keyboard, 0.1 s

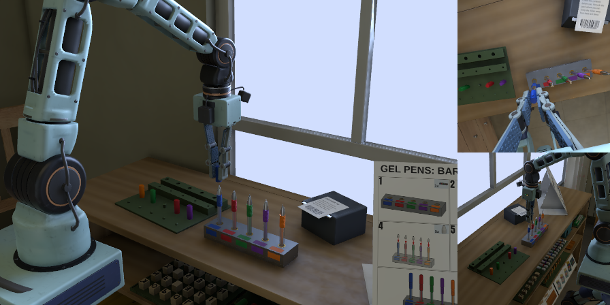R -29 466 1159, 0 100 1, 81 0 -59, 13. Camera 644, 0 34 94, 100 1 0

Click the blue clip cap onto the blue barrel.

> x13
